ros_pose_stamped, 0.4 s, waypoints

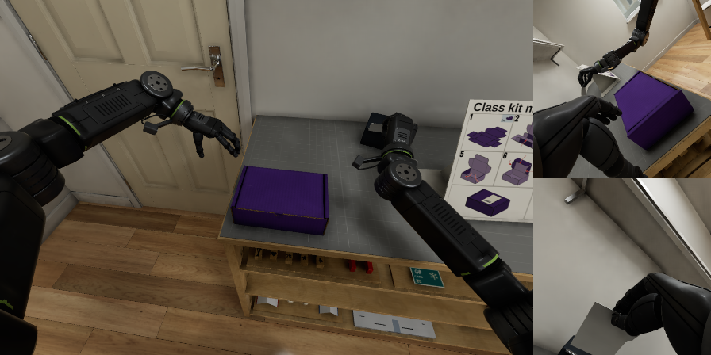R 693 -260 179, 88 -10 -46, 43 -20 88, 0, tips 13 34 104, 18 43 105, 4 45 105, -10 43 101, -23 40 92. L 587 177 135, -2 -20 -98, 7 98 -20, 81, tips 13 10 103, 18 -89 104, 3 -90 105, -10 -90 102, -23 -87 86. Base. Head 6 46. Camera 138 -1 530, 69 8 -72, 10 -99 -1
right_pose: {position: {x: 0.6932, y: -0.2598, z: 0.1785}, orientation: {x: 0.678, y: 0.518, z: 0.374, w: 0.363}}
right_gripper: {position: 0.0000}
right_thumb: {thumb_x: 0.0127, thumb_y: 0.0343, thumb_z: 0.1040}
right_index: {index_x: 0.0176, index_y: 0.0427, index_z: 0.1052}
right_middle: {middle_x: 0.0037, middle_y: 0.0446, middle_z: 0.1051}
right_ring: {ring_x: -0.0104, ring_y: 0.0434, ring_z: 0.1013}
right_little: {little_x: -0.0230, little_y: 0.0398, little_z: 0.0920}
left_pose: {position: {x: 0.5872, y: 0.1768, z: 0.1345}, orientation: {x: -0.033, y: -0.994, z: 0.103, w: 0.005}}
left_gripper: {position: 0.0806}
left_thumb: {thumb_x: 0.0126, thumb_y: 0.0104, thumb_z: 0.1029}
left_index: {index_x: 0.0179, index_y: -0.0888, index_z: 0.1043}
left_middle: {middle_x: 0.0033, middle_y: -0.0900, middle_z: 0.1053}
left_ring: {ring_x: -0.0103, ring_y: -0.0902, ring_z: 0.1022}
left_little: {little_x: -0.0229, little_y: -0.0870, little_z: 0.0862}
base: {forward: 0.0000, left: 0.0000, turn_left: 0.000}
head: {pan: 0.105, tilt: 0.803}

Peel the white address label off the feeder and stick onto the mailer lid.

right_pose: {position: {x: 0.6903, y: -0.2508, z: 0.1829}, orientation: {x: 0.675, y: 0.521, z: 0.376, w: 0.364}}
right_thumb: {thumb_x: 0.0147, thumb_y: 0.0425, thumb_z: 0.1008}
right_index: {index_x: 0.0169, index_y: 0.0360, index_z: 0.1025}
right_middle: {middle_x: 0.0034, middle_y: 0.0419, middle_z: 0.1036}
right_ring: {ring_x: -0.0100, ring_y: 0.0428, ring_z: 0.1012}
right_little: {little_x: -0.0230, little_y: 0.0397, little_z: 0.0920}
left_pose: {position: {x: 0.5844, y: 0.1854, z: 0.1346}, orientation: {x: -0.033, y: -0.994, z: 0.107, w: 0.004}}
left_thumb: {thumb_x: 0.0127, thumb_y: 0.0105, thumb_z: 0.1028}
left_index: {index_x: 0.0178, index_y: -0.0889, index_z: 0.1047}
left_middle: {middle_x: 0.0033, middle_y: -0.0906, middle_z: 0.1047}
left_little: {little_x: -0.0231, little_y: -0.0884, little_z: 0.0861}
base: {forward: -0.0292, left: 0.0847, turn_left: -0.036}
head: {pan: 0.101, tilt: 0.803}
